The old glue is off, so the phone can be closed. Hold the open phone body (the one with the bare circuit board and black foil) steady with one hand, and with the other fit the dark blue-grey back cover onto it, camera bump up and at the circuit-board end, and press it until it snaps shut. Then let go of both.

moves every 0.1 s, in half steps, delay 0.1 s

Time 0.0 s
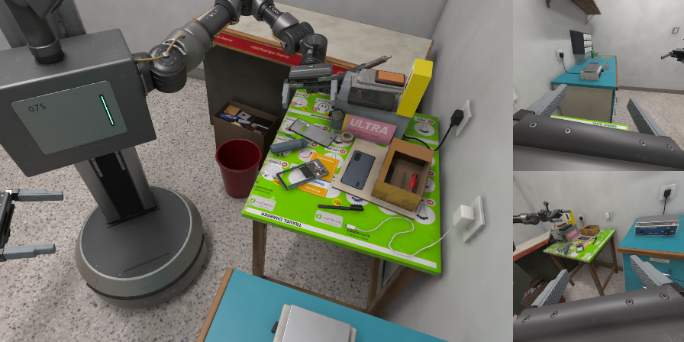C549 R408635337594525524525500403110e299659312 L535629420484512402405523519110e493606530

hold
L501500502501498502500
L503502503500494504500
L507504506498490510500
L512504508496484517495
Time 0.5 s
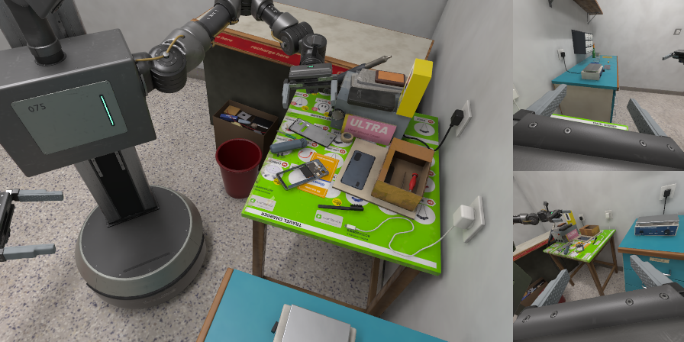C549 R408635337594525524525500403110e299659312 L535629420486511402404521516110e493606530

L516506513496478521500
L517506514498474525493
L517508514497472528500
L518506512497472529497
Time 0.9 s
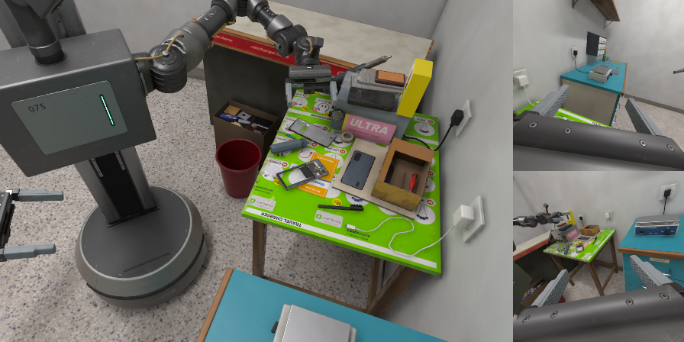C549 R408635337594525524525500403110e299659312 L538630423499508400400507501103e489608533

L518508512496472530500
L516506513497470529500
L514504513497470529500
L514504512497472529496
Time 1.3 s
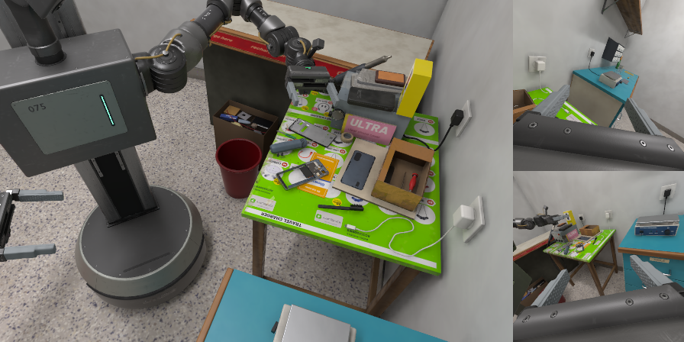C549 R408635337594525524525500403110e299659312 L542632425518507402403486482100e485608536

L515504509496472530500
L515506509496472530497
L515504509497472529500
L513504510497472529500
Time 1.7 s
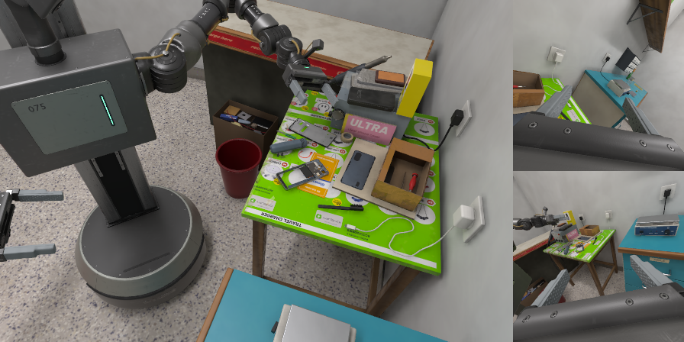C549 R408635337594525524525500403110e299659312 L545633427534510407413466465093e481607538

L513504510497472529500
L515504509497472529496
L515506509497472529500
L515506509497472529500
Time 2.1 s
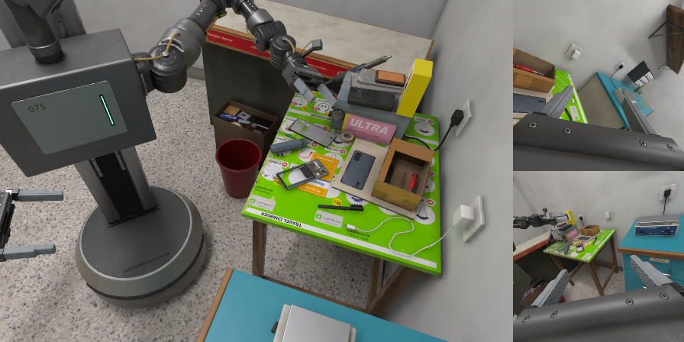C549 R408635337594525524525500403110e299659312 L547634429549517414430449450089e479602537

L515508509498472531500
L515508509498472531497
L517510510496472530500
L517510510496472530500
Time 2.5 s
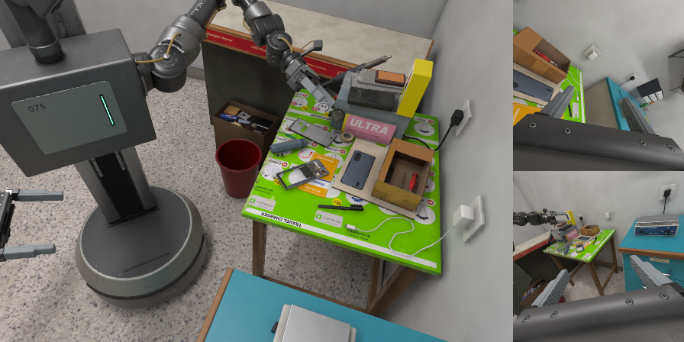C549 R408635337594525524525500403110e299659312 L550635430558526423450437441086e479594535

L520512511497472529500
L520512511498472531500
L522514510497472529500
L524514509497472529500
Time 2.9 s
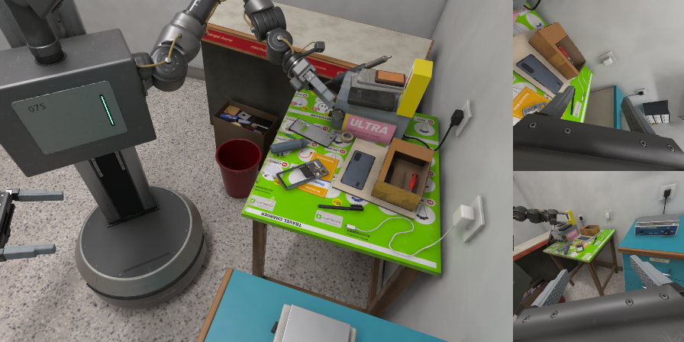C549 R408635337594525524524500403110e299659312 L554638433566538436479427435086e481583528

L526518510497472529500
L530520513496472532500
L530524513496472532500e522466456
L532524514496472530500e528484464
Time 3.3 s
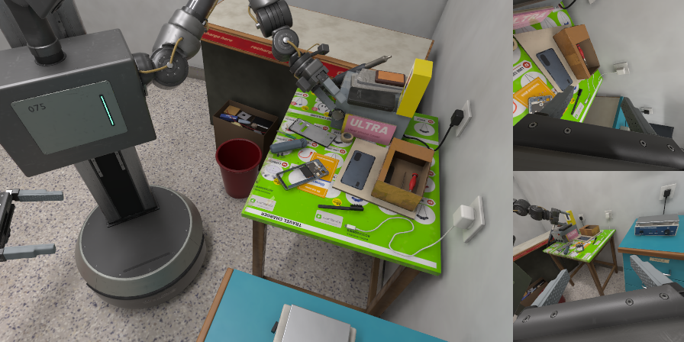C549 R408635337594525524524500403110e299659312 L560641435568551447507424435086e484572519

L537528515497472529500e533490466
L542530517497472529500
L547536519496472532500
L551538517496472530500
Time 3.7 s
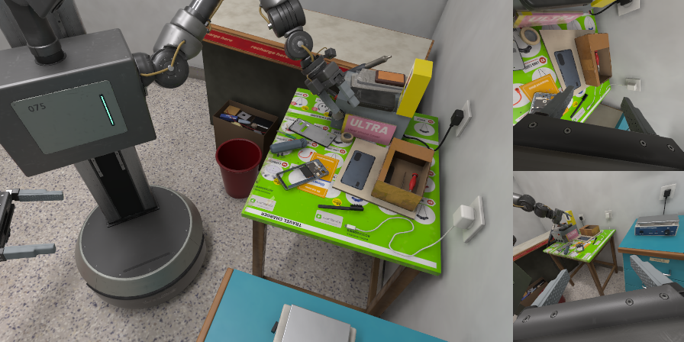C549 R408635337594525524524500403110e299659312 L567647438565564459534427441086e490569512

L559544520496470530500
L564550522496472530500
L566552522497474528500
L563550521495478524500
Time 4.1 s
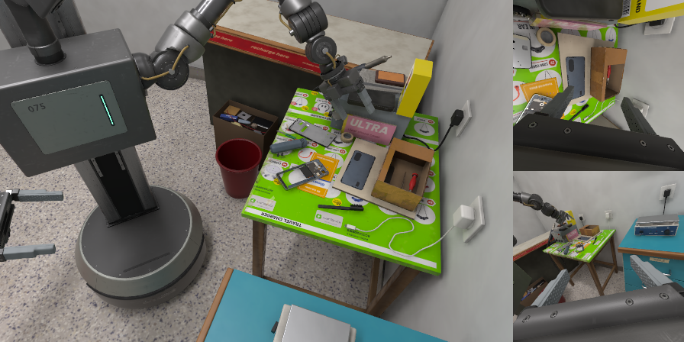C549 R408635337594525524524500403110e299659312 L579656442557576468559435452086e500571504

L551540517497482519500
L536528513497488512500
L521516508499492507500
L510506502
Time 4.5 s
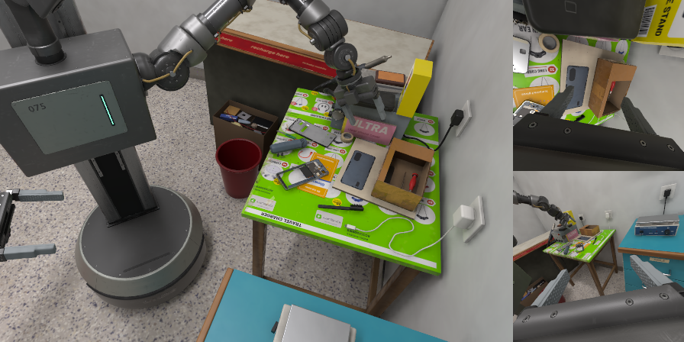C549 R408635337594525524525500403110e299659312 L588664445551582472572442461086e508578499

hold
L499500498
hold
hold
L499500498
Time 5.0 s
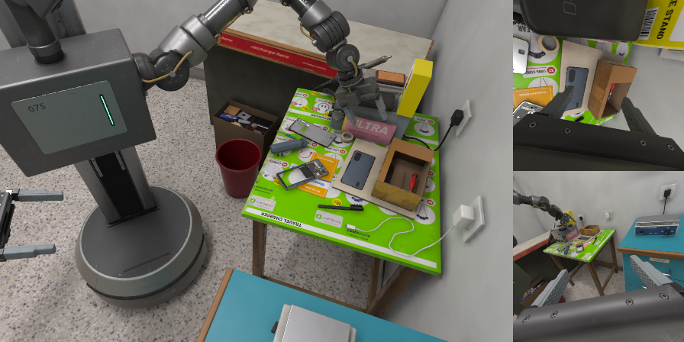C549 R408635337594525524525500403110e299659312 L589664445551582473572443462086e510579499

L499504492
L496512485
L495526474
L498538466503500503500e526518474
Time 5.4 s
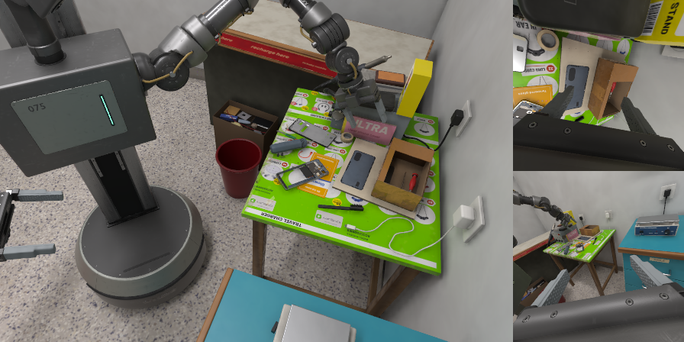C549 R408635337594525524525500403110e299659312 L588666443551582473572443462086e510579498

L501552462505500507500e536526463
L503560462507500512500
L502560464511502519500
L503558472513502525500
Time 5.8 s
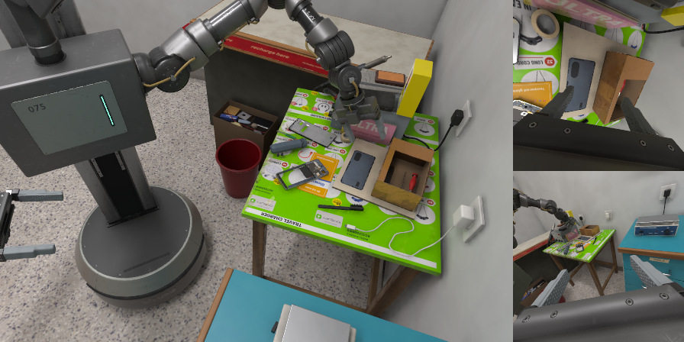C549 R408635337594525524524500403110e299659312 L589674437547585475575447460086e517584492

L502554480515500530500
L500550485518498531500
L497548488519500533500
L495546493519500533500
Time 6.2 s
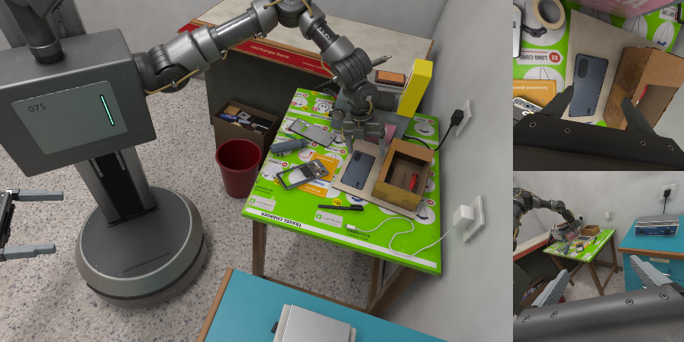C549 R408635337594525524524500403110e299659312 L589687432527595486584470455086e525591479

L495544498516500532500
L496540500514500529500
L496534502511500521500
L496528502509500516500
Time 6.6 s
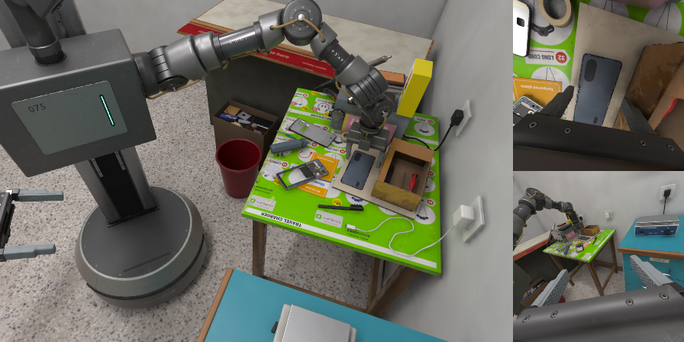C549 R408635337594525524524500403110e299659312 L588695431506600496588493453086e530596461

L497520503507500510500
L499512503
L498506501501500502500
L498502501
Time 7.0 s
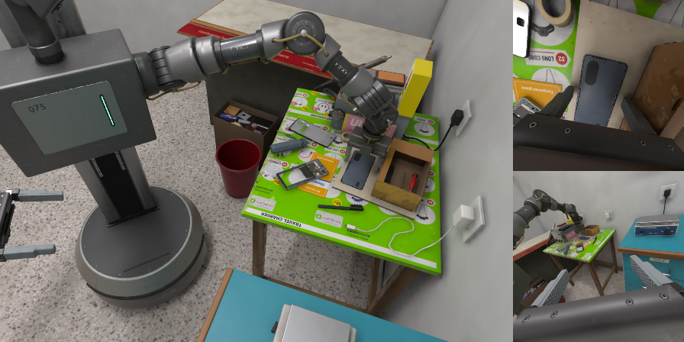C549 R408635337594525524525500403110e299659312 L588699431500600500588500453086e532600453

hold
hold
L500504500500500500497
L498508501
L498510501
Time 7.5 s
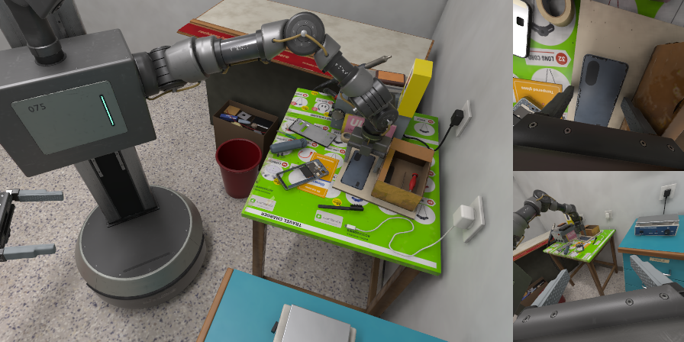C549 R408635337594525524525500403110e299659312 L588699431500600500588500453086e532600453

L498510501500500500497
hold
hold
hold
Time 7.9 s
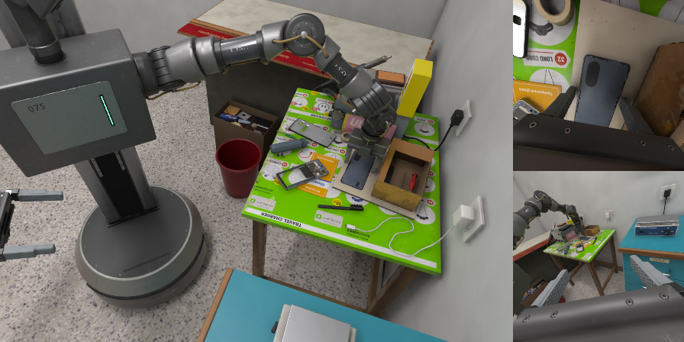C549 R408635337594525524525500403110e299659312 L587700432500600500588500453080e532601453

L500506500
L500506500500498500497
hold
L501506502500500500497
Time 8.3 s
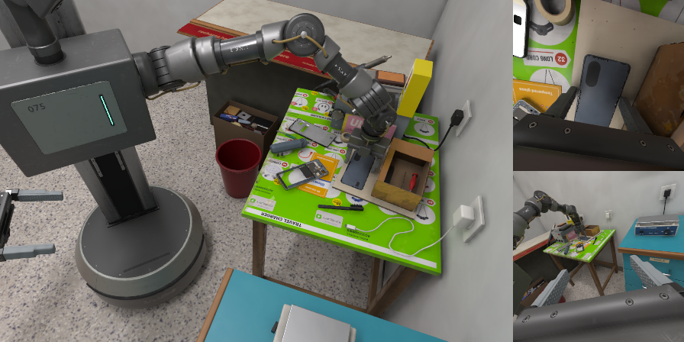C549 R408635337594525524525500403110e299659312 L587700432500600500588500453077e532601453

hold
L501506502500500500497
hold
L500506500500500500497
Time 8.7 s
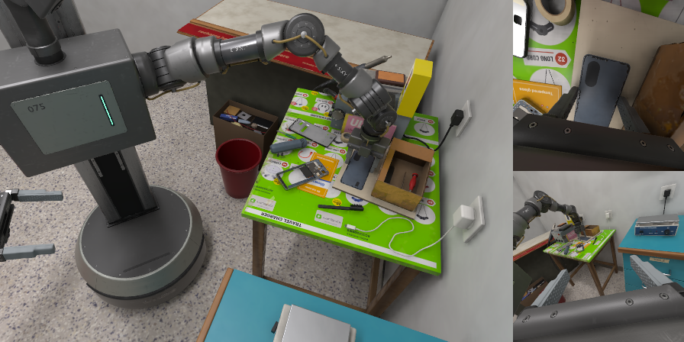C549 R408635337594525524525500403110e299659312 L587700432500600500588500453072e532601453

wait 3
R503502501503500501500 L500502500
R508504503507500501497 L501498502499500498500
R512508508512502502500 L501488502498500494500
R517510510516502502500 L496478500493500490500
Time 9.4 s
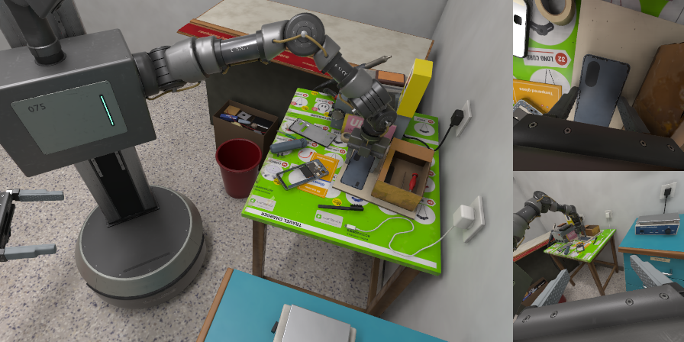C549 R408635337594525524525502403110e299659312 L587700432500600500588500453072e532601454

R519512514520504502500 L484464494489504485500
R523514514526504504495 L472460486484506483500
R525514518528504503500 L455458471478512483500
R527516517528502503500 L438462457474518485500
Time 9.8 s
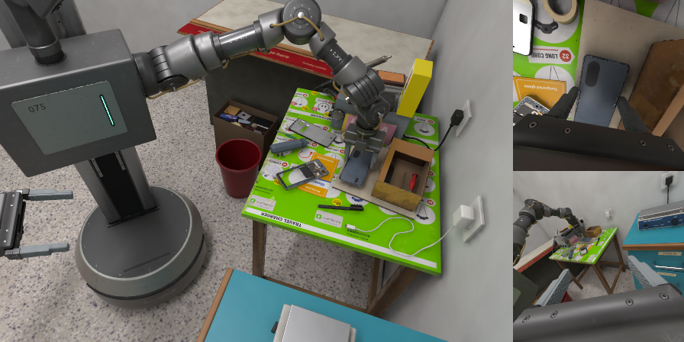C549 R412638340594524526522516404102e303663312 L585694431509599493587488452072e530595465

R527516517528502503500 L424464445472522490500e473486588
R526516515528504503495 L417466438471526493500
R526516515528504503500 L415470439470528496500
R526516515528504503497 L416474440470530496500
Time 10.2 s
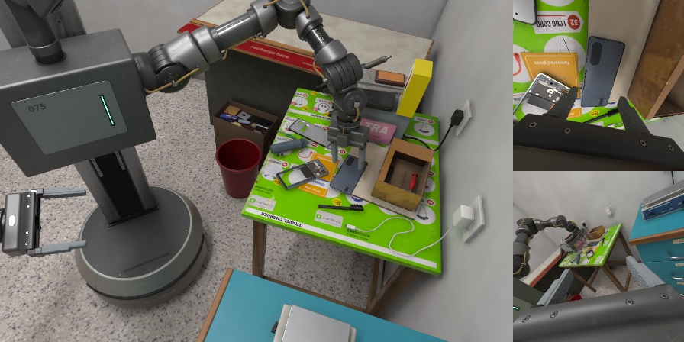C549 R418641343594521528520534408097e308668313 L571687421515595473578472444072e525593483

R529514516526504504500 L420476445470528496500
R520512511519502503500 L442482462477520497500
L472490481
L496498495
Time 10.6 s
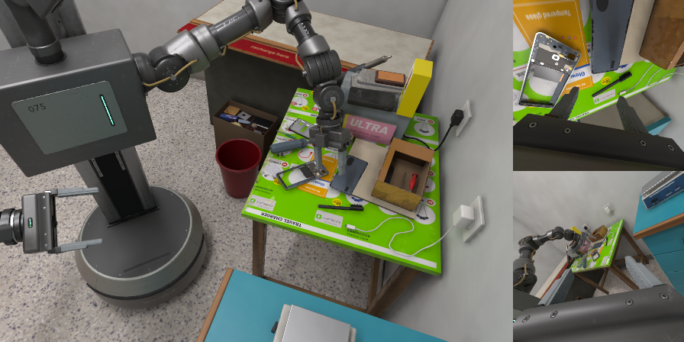C549 R423644346594518530517550415094e313672315 L556683411512588453566458438069e521594493

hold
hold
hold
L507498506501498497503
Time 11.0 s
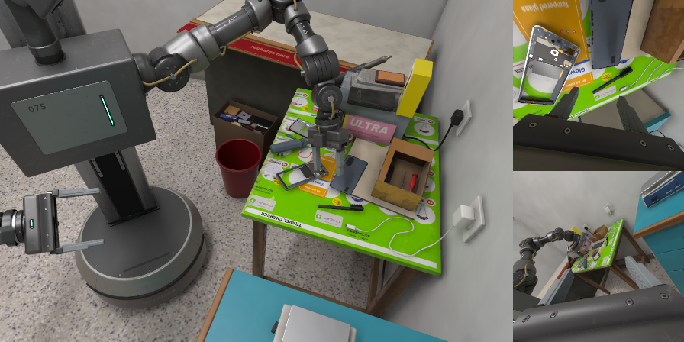C549 R423644346594518530517551415094e313673315 L556683410511587452565457438069e521594493

L514494512502494495508
L527490521502488490500
L538488532503484488506
L552484541505478482500
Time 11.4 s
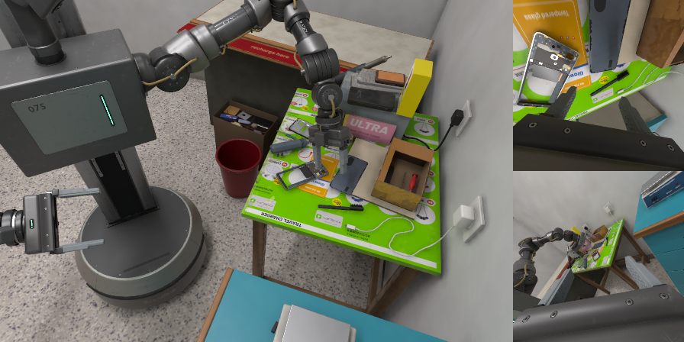C549 R423644346594518530517550415094e313673315 L558682412516587454566456440077e520593494

L560482548507474480500
L565478550506472478500
L563480551506474478500
L557482545505476482500
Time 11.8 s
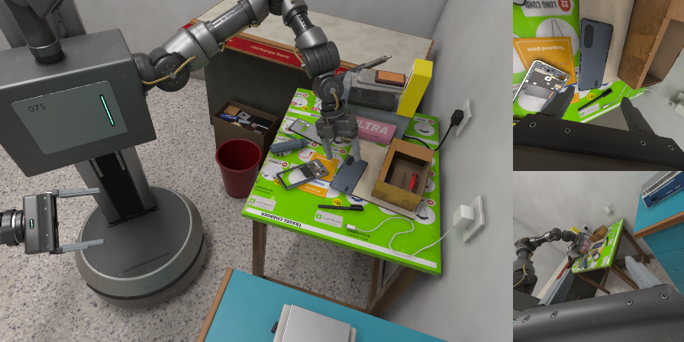C549 R423644346594518530517550415094e313673315 L569678421534586461570449449083e517589495

L544486537504480485503
L530490524504486489500
L520496515503492492500
hold
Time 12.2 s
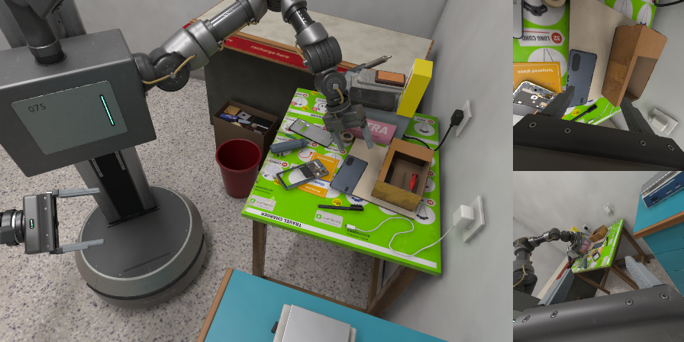C549 R423644346594518530517550415094e313673315 L579675428547582469570443457083e516587496

hold
hold
hold
hold
L501506497502500504500
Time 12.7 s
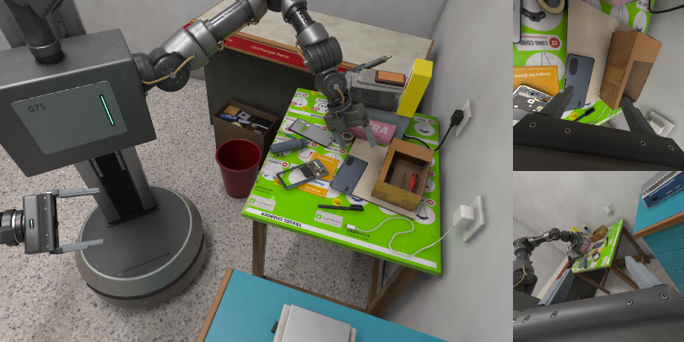C549 R423644346594518530517550415094e313673315 L580675429549582470570443458086e517587496

L500512496506500508500
L502524490511500515500
L504532489513502520497e529514455
L503544488516502528500
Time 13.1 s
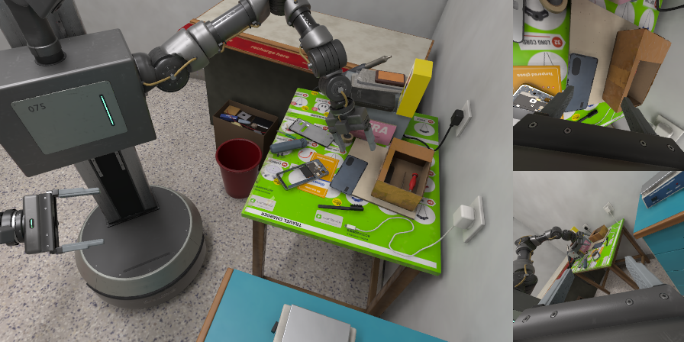C549 R423644346594518530517550415094e313673315 L580678428543586474574450455086e519589493

L503548488520502531500
L500550489521500534500
L499550492521500534500
L497548497521500533500
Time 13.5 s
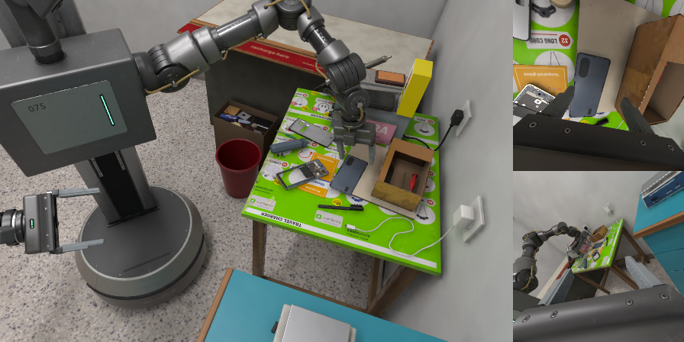C549 R423644346594518530517550415094e313673315 L581688426523596486582473449083e526593479

L496544500519500529500
L494538502515500524500
L496532502512500519500
L497522503507500512500
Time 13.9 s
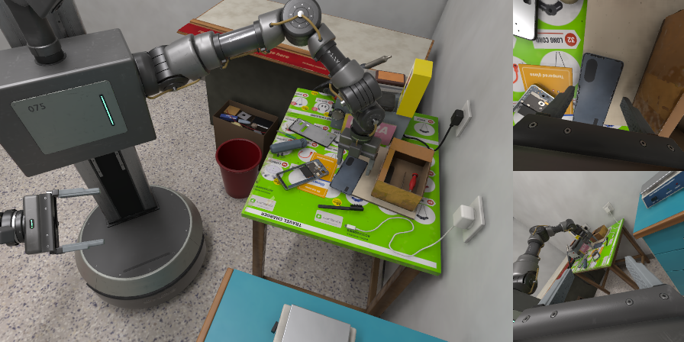C549 R423644346594518530517550415094e313673315 L580695426506600496585493447083e530596461

L498514501
L498506501501500502500
L500502500
L500500500
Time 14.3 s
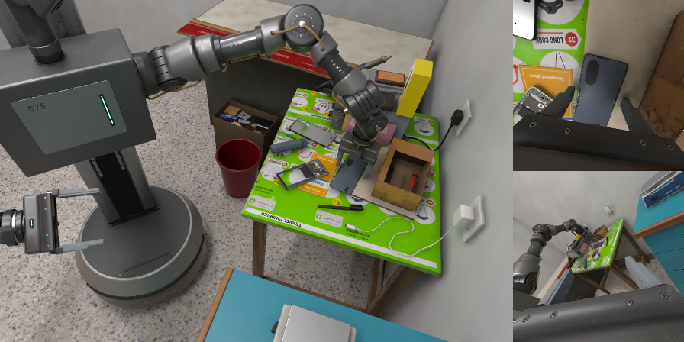C549 R423644346594518530517550415094e313673315 L580699426500600500585500447083e531598456

hold
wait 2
L501504502
L501508502500500500497
L499512503
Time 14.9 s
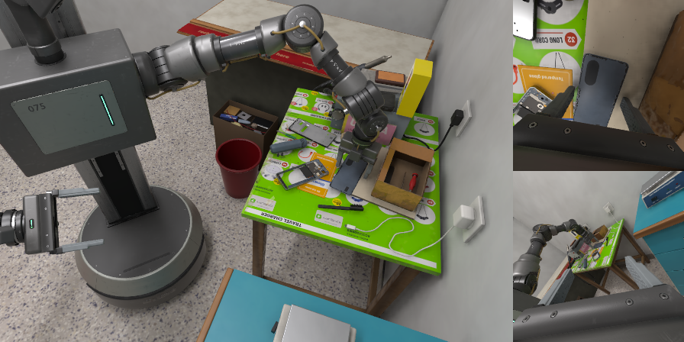C549 R423644346594518530517550415094e313673315 L580699426500600500585500447083e531598456

L499512503
hold
L499508503501502502500
hold
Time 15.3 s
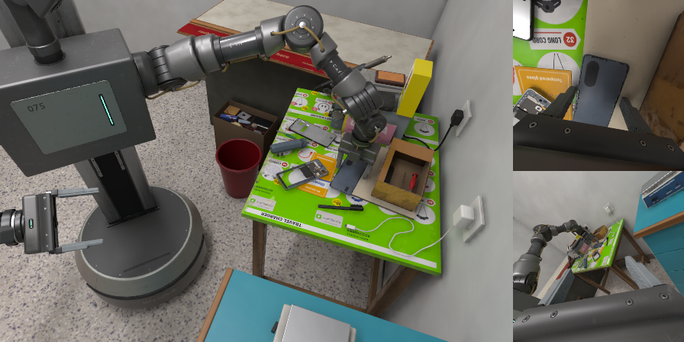C549 R422644346594518530517550415094e313673315 L580700426501600499585499447080e532599456

L499508503501500502497
hold
L497508503502500504497
hold
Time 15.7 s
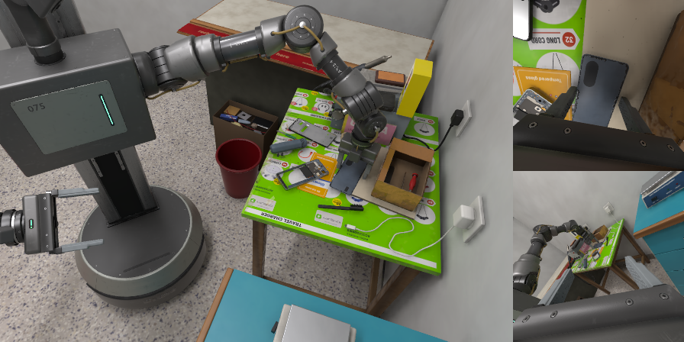C549 R422644346594518530517550415094e313673315 L580700426501600499585498447075e532599456

L497508503503500503497
hold
L497508503502500504497
hold
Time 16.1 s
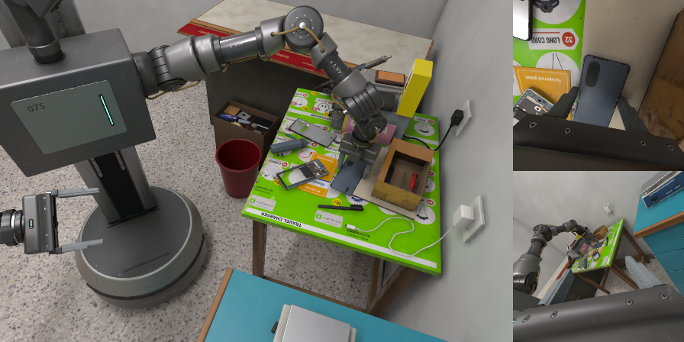C549 R422644346594518530517550415094e313673315 L580700426501600500585499447072e532599456

L497508503
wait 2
R503502501503500501500 L497504503
R505502502504500500500 L497500503501500502500
R509504505509500501500 L495492504498500496500
R512506508512502502500 L494480502494500492500
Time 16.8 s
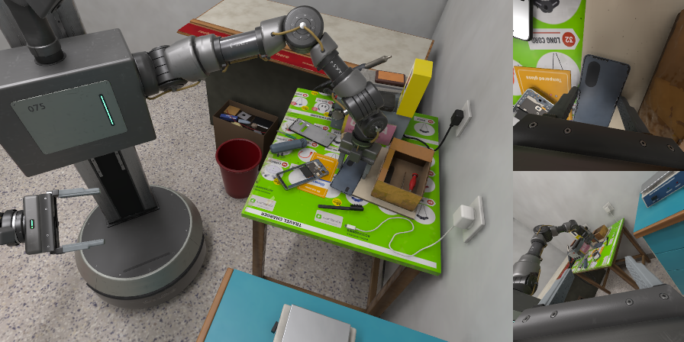C549 R423644346594518530517552416094e313673315 L580700426500600499585499447072e532599456

R513508510514502503500 L487466495488502488500
R516510511516502502497 L477458486485506485500
R517512510519502503500 L458456472478512485500
R518512512519502503500 L443458459475516487500
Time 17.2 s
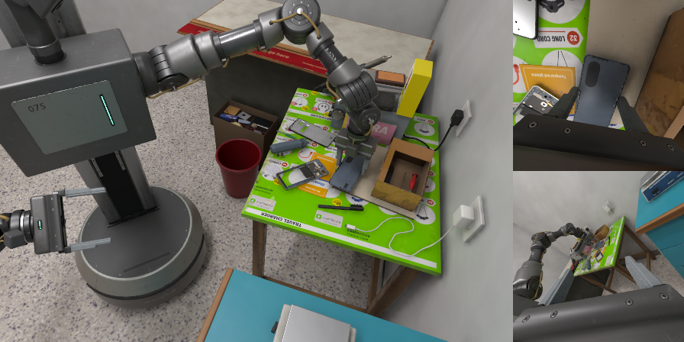C549 R426646347594516531516559421094e316676317 L577695425508599493583489446072e530596467

R517510510519502503500 L432462449472522490500
R517510510518504501500 L423466442469524494500
R519510509518504501500 L420468441470526496500e481510563
R517510510517502504500 L423472442470528496500e483508551
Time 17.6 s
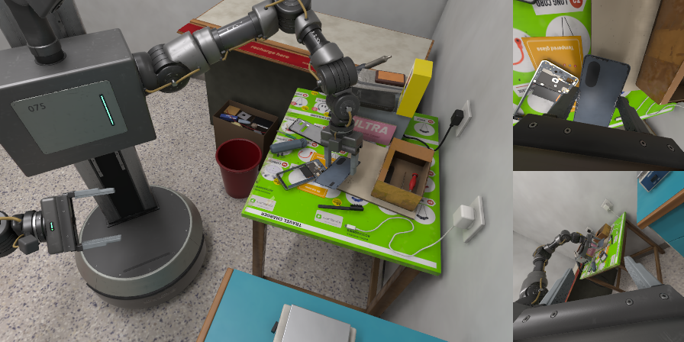C549 R429648349594514531513569429091e319680319 L565687416513595473574472439072e526597484

R517510510519502503500 L424474445470528496500e484508544
R517510510519502503497 L424476445468528496500e485506537
R517512510518502501500 L429476450470526496500e487506532
R517510510519502503500 L429476452470526496500
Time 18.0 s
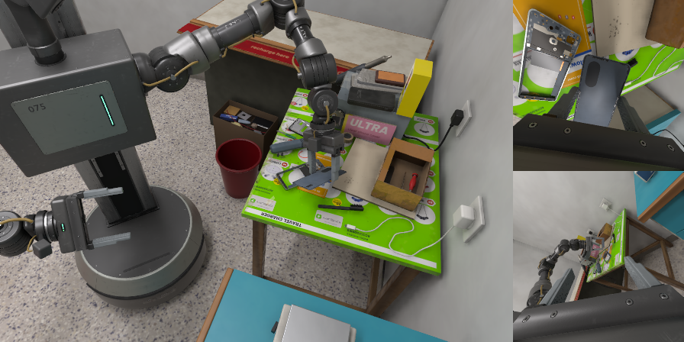C549 R433650351594512531511578438091e323683321 L550682405509587452561457433072e523598493

R517510510519502503500 L430478454471528497500
R517510510517502504500 L430482454471528497500
R517510510516502502500 L433482455470528496500
R517510510518502501500 L431482456468526496500
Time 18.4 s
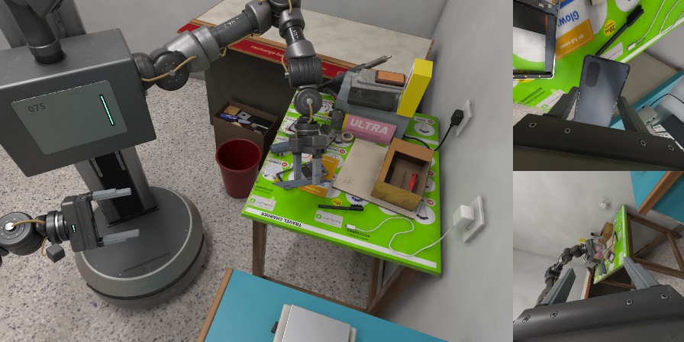C549 R436652353594510531509585448088e326687324 L536678396501576435547442434072e521600497

R517512510519504503500 L432482458468526496500
R519510509519504503500 L432484459470528496500
R519510509519502503500 L435482460470528496500
R517510510518502501500 L431484460470528496500
